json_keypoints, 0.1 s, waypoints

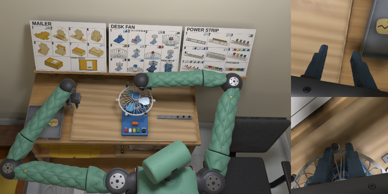R 683 90 231, 44 -19 -87, -41 -91 0, 21. L 543 532 199, 0 0 -100, 10 100 0, 40. Camera -361 220 1762, 53 -7 -85, -2 -100 7
{"right": {"points": [630.1, 113.1, 336.2, 691.8, 108.6, 231.3, 674.9, 71.0, 231.1]}, "left": {"points": [542.3, 531.5, 318.6, 545.5, 561.5, 198.6, 539.5, 502.2, 198.5]}}

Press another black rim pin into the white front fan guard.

{"right": {"points": [590.7, 45.3, 342.8, 652.2, 40.8, 237.9, 635.9, 3.4, 237.8]}, "left": {"points": [542.5, 531.1, 318.6, 545.6, 561.0, 198.7, 539.7, 501.8, 198.6]}}
